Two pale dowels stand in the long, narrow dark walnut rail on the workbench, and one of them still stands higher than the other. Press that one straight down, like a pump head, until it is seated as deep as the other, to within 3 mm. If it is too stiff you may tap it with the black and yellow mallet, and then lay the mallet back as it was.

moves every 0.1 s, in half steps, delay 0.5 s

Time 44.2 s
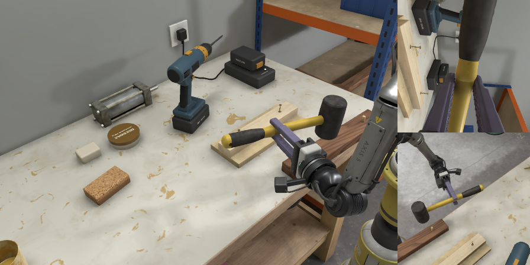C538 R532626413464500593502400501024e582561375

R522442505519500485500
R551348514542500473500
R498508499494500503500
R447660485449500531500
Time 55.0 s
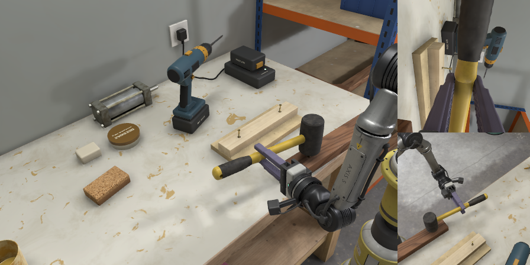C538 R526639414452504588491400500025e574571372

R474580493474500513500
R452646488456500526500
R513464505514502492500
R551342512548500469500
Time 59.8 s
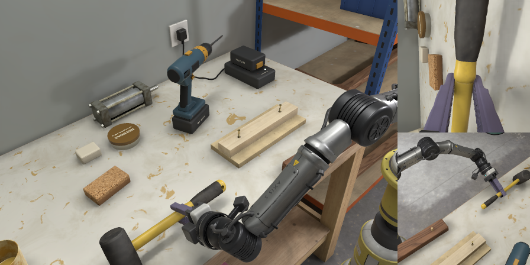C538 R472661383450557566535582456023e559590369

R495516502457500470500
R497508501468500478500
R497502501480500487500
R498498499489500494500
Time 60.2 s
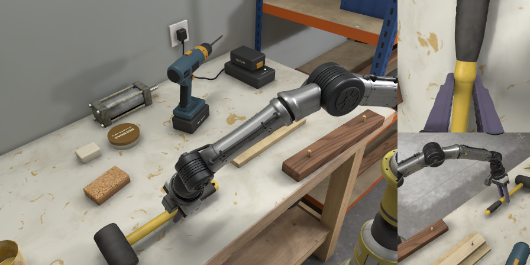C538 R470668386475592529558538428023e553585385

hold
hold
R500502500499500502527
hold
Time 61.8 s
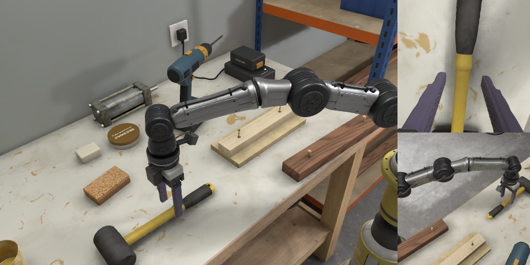C538 R470659387497600498563500423050e543593397

R523482503
R512492502
hold
hold
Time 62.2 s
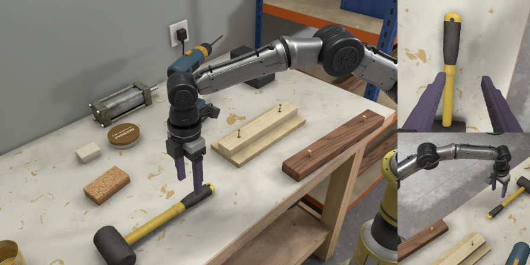C538 R485644389497600498563500423050e558570399

hold
hold
hold
hold
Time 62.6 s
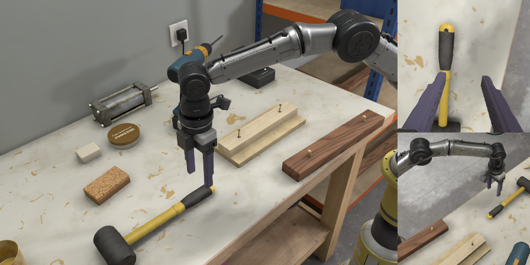C538 R488641389497600498563500423050e561567400

hold
hold
hold
hold
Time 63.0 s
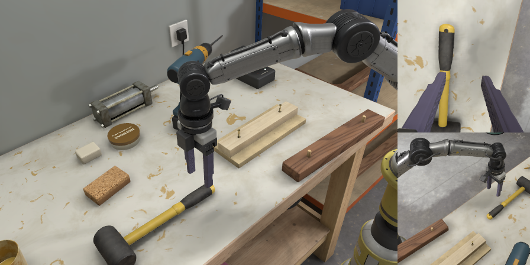C538 R488641389498600498563500423050e561567400

hold
hold
hold
hold
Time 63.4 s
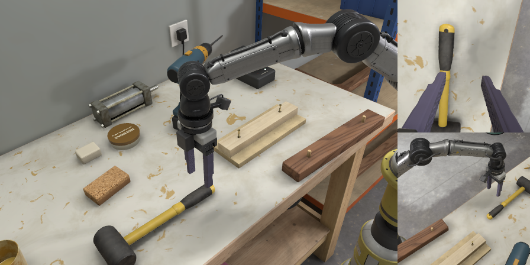C538 R488641389498600498563500423050e561567400

done
